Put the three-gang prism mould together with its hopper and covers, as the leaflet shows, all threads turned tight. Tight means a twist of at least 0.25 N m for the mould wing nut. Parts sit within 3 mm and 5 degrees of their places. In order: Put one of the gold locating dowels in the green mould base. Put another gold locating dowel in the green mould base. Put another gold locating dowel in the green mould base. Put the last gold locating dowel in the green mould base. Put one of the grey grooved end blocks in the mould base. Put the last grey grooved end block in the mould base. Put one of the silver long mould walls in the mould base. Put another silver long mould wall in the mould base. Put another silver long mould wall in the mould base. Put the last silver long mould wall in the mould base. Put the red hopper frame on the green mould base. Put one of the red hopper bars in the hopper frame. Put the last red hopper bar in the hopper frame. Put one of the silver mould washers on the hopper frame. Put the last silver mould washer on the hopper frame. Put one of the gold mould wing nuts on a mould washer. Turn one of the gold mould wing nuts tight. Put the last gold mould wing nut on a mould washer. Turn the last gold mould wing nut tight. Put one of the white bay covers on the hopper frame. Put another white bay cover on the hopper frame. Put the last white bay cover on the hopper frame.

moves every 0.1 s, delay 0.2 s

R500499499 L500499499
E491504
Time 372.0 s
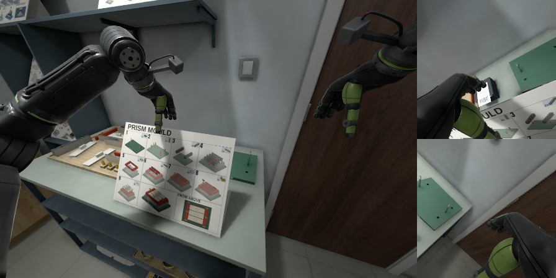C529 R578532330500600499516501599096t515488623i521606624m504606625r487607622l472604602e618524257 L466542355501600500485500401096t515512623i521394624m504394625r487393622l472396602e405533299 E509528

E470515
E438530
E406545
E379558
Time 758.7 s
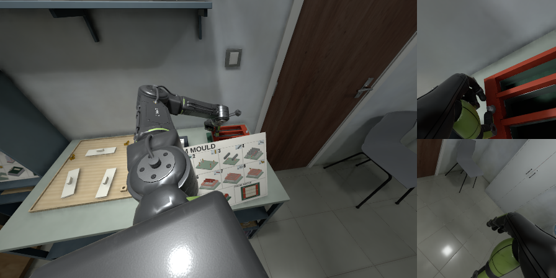C543 R612556173500600500591500542096t515488623i521606624m504606625r487607622l472604602e562552107 L510632404502600496539496408011t517471607i517434608m506457574r490459565l478461559e454555353 E566543

hold
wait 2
Lt501501502i500499503
Lt501508510i498490512
Lt500522517i497475517
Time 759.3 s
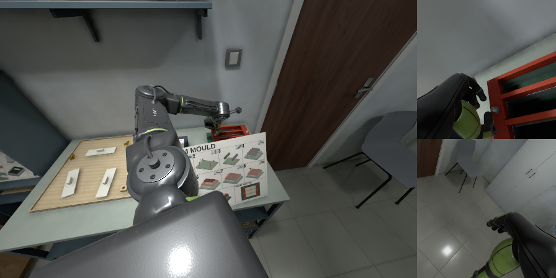C543 R612556173500600500591500542096t515488623i521606624m504606625r487607622l472604602e562552107 L510631404502600496539496408011t517471607i517434608m506457574r490459566l478461560e453555352 E566543

Lt499532514i498467511
Lt500531505i500474502
Lt498519499i501487498
hold
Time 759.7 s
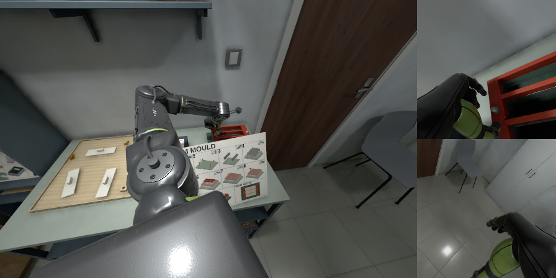C543 R612556173500600500591500542096t515488623i521606624m504606625r487607622l472604602e562552107 L510631404502600496539496408055t517499624i514402625m506457574r490459566l478461560e453555352 E566543

hold
Lt499501500
hold
hold
hold
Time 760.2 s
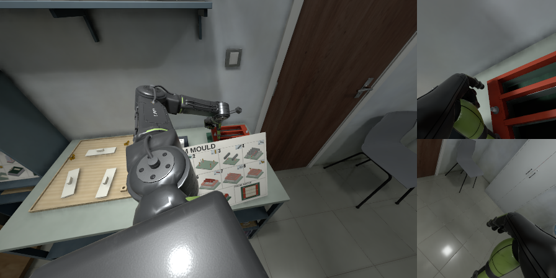C543 R612556173500600500591500542096t515488623i521606624m504606625r487607622l472604602e562552107 L510631404502600496539496408072t515513623i515395624m506457574r490459566l478461560e453555352 E566543

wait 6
L499487500t500495501i500504501
L495476501t500483502i500518502
L479477503500499501500t500484501
L461484507501497501500t500488500i500513500
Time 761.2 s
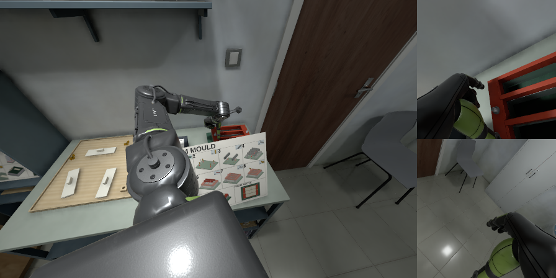C543 R612556173500600500591500542096t515488623i521606624m504606625r487607622l472604602e562552107 L509627404502600496539496408067t515509624i515398624m506457574r490459566l478461560e451555351 E566543

L451494510501497500500t500490500i500510500
L448502510500497500500t500487500i500511500e468509479
L447505510500497500500t500487500i500512500
L447506511500497500500t500490500i500512500
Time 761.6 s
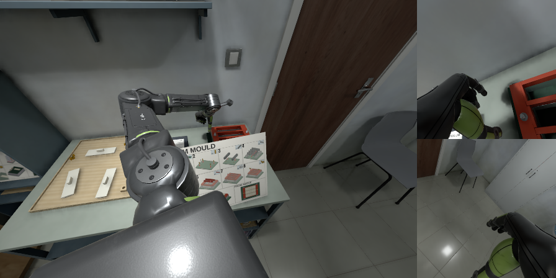C543 R612556173500600500591500542096t515488623i521606624m504606625r487607622l472604602e562552107 L492623408502600497542497409039t515491625i515418626m506457574r490459566l478461560e438558344 E566543

L447505510501497501500t500491500i500506500
L447505509501497501500t500502500
L447505507500497501500t500496499i500507499m500500499r500500499l501500499e482506481
L447505506500496500500t500497500i500502500m500500501r500501500l501500500
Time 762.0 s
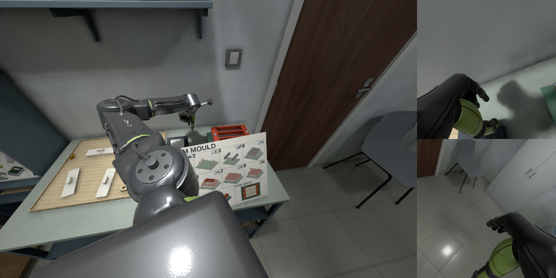C543 R612555173500600500591500542096t515488623i521606624m504606625r487607622l472604602e562552107 L466626413501600498547497412020t515478625i515430626m507457574r490459566l478461560e428559335 E566543

L447505503501496500500t500495499i500504499m499500500
L447505501501497501500t500498500i500498500m500500501
L447505499501497501500
L448505497501497501500e488504483
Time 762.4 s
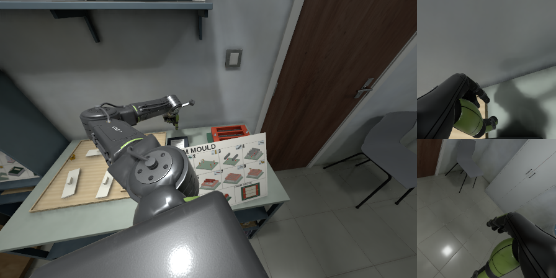C543 R612556173500600500591500542096t515488623i521606624m504606625r487607622l472604602e562552107 L445629414501600498551498414015t515475624i515434625m506457574r490460566l479461559e421561327 E566543

L448505494501497500500
L448505492501496500500
L448505489500496501500
L448505487500497501500
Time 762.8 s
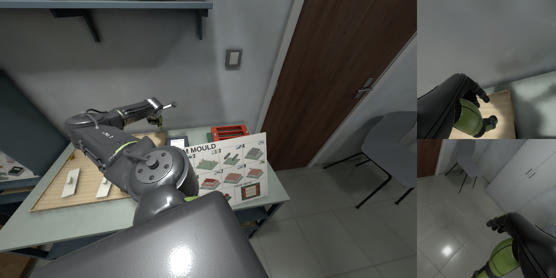C543 R612556173500600500591500542096t515488623i521606624m504606625r487607622l472604602e563552107 L419632413501600499556499417015t515475624i515432625m507457574r490460566l479461559e416562320 E566543

L449505486501497501500
L450505485501496501500
L450505484500496500500
L450506485500497500500
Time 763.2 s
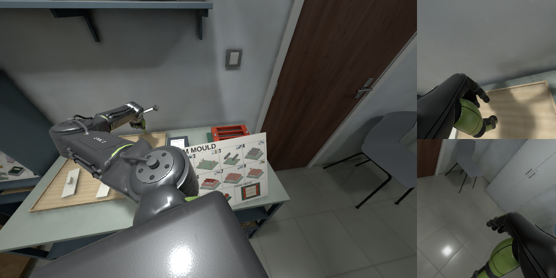C543 R612556173500600500591500542096t515488623i521606624m504606625r487607622l472604602e563552107 L395635407500600500560500420016t515475624i515432625m507457574r490460566l479461559e413563314 E566543

L454510486501497501500
L461515487501497501500
L476518492
L491518498
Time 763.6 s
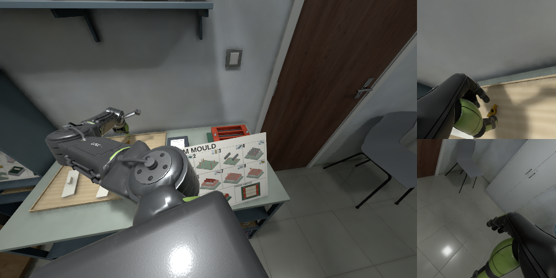C543 R612556173500600500591500542096t515488623i521606624m504606625r487607622l472604602e563552107 L375640400500600500564500423016t515475624i515432625m507457574r490460566l479461559e414568312 E566543

L499511500
hold
hold
hold
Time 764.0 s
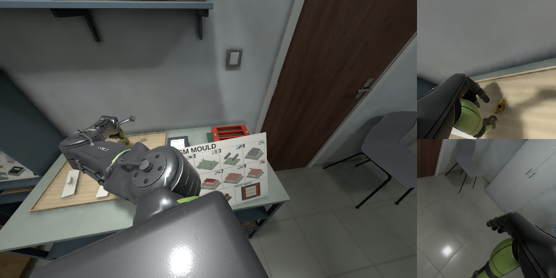C543 R612556173500600500591500542096t515488623i521606624m504606625r487607622l472604602e563552107 L372645400500600500564500423016t515475624i515432625m507457574r490460566l479461559e415572314 E566543

hold
hold
L502499500
hold
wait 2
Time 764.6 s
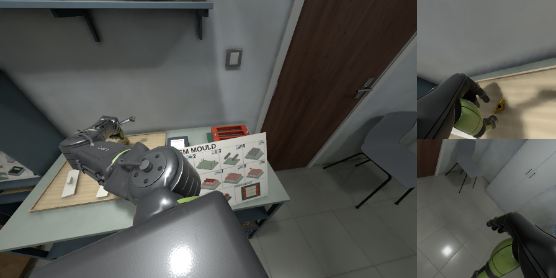C543 R612556173500600500591500542096t515488623i521606624m504606625r487607622l472604602e563552107 L372645400500600500564500423016t515475624i515432625m507457574r490460566l479461559e415572314 E566543

L503505505500500499500
L505512509501499498500
L505515508
L502514503
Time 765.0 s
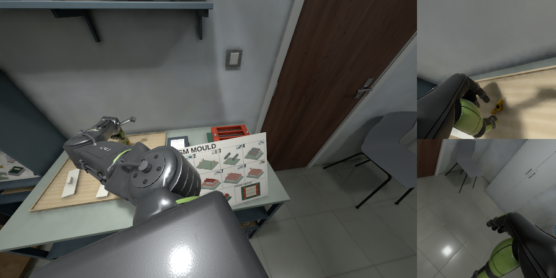C543 R612556173500600500591500542096t515488623i521606624m504606625r487607622l472604602e563552107 L373648402501600501564500424016t515475624i515432625m507457574r490460566l479461559e418575317 E566543

L501508501
hold
hold
hold
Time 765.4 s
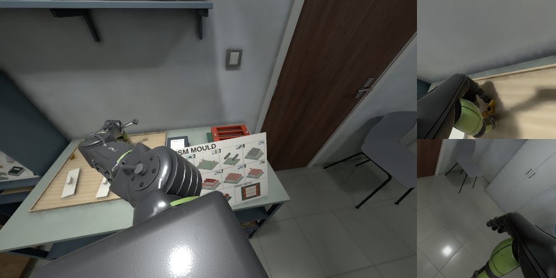C543 R612556173500600500591500542096t515488623i521606624m504606625r487607622l472604602e563552107 L373653403502600501565500424016t515475624i515432625m507457574r490460566l479461559e420578319 E566543

hold
L501499500500502500500
L501500500500504500500
hold
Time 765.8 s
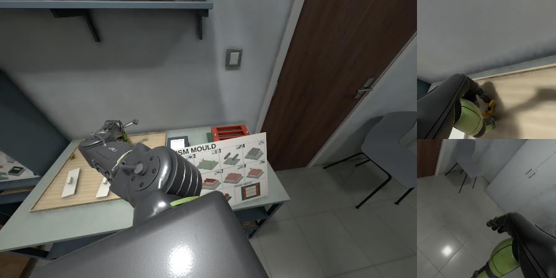C543 R612556173500600500591500542096t515488623i521606624m504606625r487607622l472604602e563552107 L373653403502600501564500423016t515475624i515432625m507457574r490460566l479461559e420578319 E566543

L501500499
hold
hold
Lt500496500i500504500
hold
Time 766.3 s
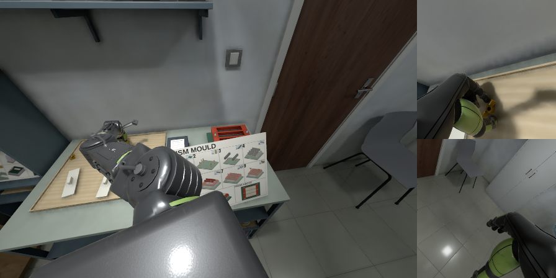C543 R612556173500600500591500542096t515488623i521606624m504606625r487607622l472604602e563552107 L373653403502600501562500422015t515474624i515431625m507457574r490460566l479461559e421579320 E566543

Lt500496500i500505500
Lt500496500i500505500
L501500499t500496500i501506500
Li501507500
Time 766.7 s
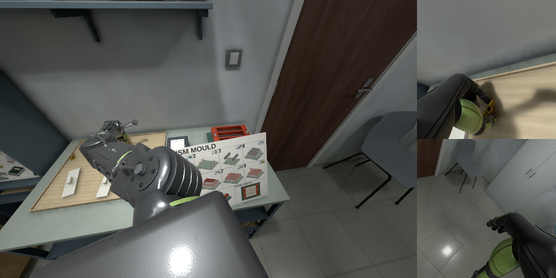C543 R612556173500600500591500542096t515488623i521606624m504606625r487607622l472604602e563552107 L373653403502600502562500422008t515469624i515435626m507457574r490460566l479461559e421579320 E566543

L501500499t500496500i501507499
Lt500496500i501508499
Lt499500500i500503499
Lt500496498i501507498m500500499r500499499
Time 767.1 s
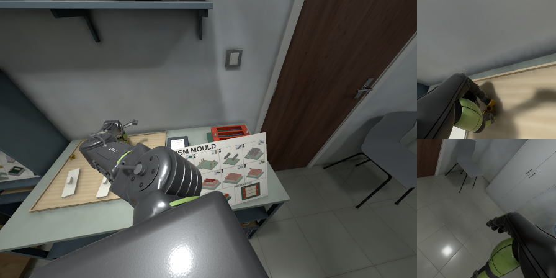C543 R612556173500600500591500542096t515488623i521606624m504606625r487607622l472604602e563552107 L373653403502600502562500422004t515467625i516439626m507457574r490460566l479461559e420579320 E566543

L501499499t501491497i502510497m500500497r500500497l500500498
L501499499t502488496i502512496
Lm500500497r500500497l501500497
Lm500500497r500500497
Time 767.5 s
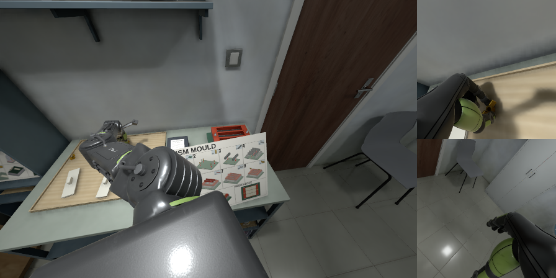C543 R612556173500600500591500542096t515488623i521606624m504606625r487607622l472604602e563552107 L373653403502600501562500422002t515466624i516441626m507457572r490460563l479461558e420579319 E566543

Lm500500497r500500497l501499498
Lm500500497r500500497l500500498
hold
L501498500m500500497r500499497l500500498
L501496500
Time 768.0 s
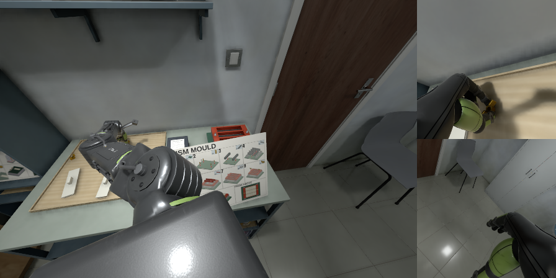C543 R612556173500600500591500542096t515488623i521606624m504606625r487607622l472604602e563552107 L373653403502600501562500422002t515466624i516441626m507456568r490460560l479461554e420579319 E566543

L501494500m500500497r500499498l500499498
L501491499
L508490501
L519491504m500499498r500499499l500499499
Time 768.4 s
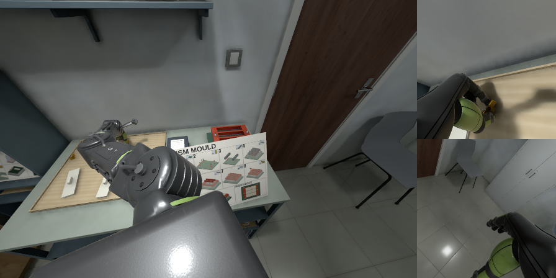C543 R612556173500600500591500542096t515488623i521606624m504606625r487607622l472604602e563552107 L374650403502600501562500422002t515466624i516441626m507456564r490459557l478460552e419577318 E566543

L533491507500501500500
L544489510500502500500
L551488511r499499499l500499499
L554487511500501500500
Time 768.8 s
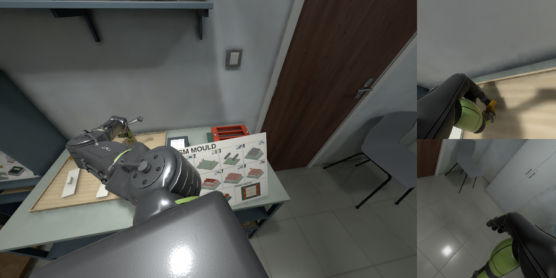C543 R612556173500600500591500542096t515488623i521606624m504606625r487607622l472604602e563552107 L389646406501600501561500420003t515466624i516441626m507455563r490458556l478459551e416573315 E566543

L554487511500502500500
L554488510
L555488510500501500500
L555488509500502500500
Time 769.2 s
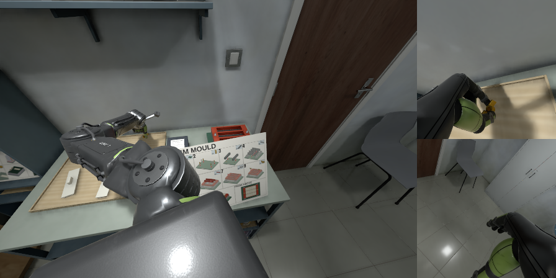C543 R612556173500600500591500542096t515488623i521606624m504606625r487607622l472604602e563552107 L413641411501600501559500419003t515466624i516441626m507455562r490458556l478458551e416569318 E566543

L554488508
L554488508499501500500
L555488507499502500500
L556488506500502500500e516498521
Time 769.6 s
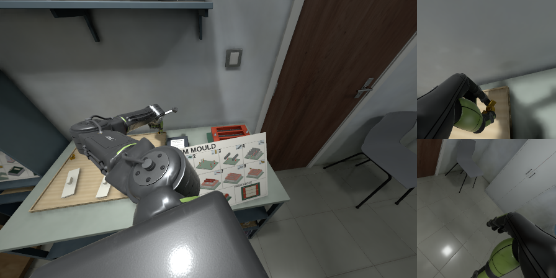C543 R612556173500600500591500542096t515488623i521606624m504606625r487607622l472604602e563552107 L433637414501600501558500418003t515466624i516441626m507455562r490458556l478458551e420566325 E566543

L555489506e518499521
L555489505500502500500e521495524
L555489504e523494524
L555489503499502500500
